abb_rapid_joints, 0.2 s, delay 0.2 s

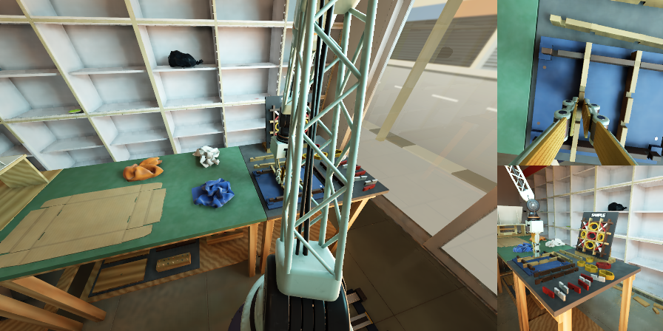R joints 55 26 129 -1 25 -20, 347 -464 55, -1 0 -100, -56 -83 1, 11. Torso joints 28. Base. Camera 37 146 651, 52 -60 -61, -75 -66 0
MoveAbsJ [55.4,25.9,129.2,-1.0,24.9,-20.4], vmax, fine, tool0;
g_MoveTo 10.6;
Set_torso [28.1];
Set_base [0.0,0.0,0.0];

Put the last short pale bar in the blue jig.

MoveAbsJ [55.4,26.9,129.1,-0.8,24.3,-20.6], vmax, fine, tool0;
g_MoveTo 0.0;
Set_base [-0.1,-0.1,0.0];
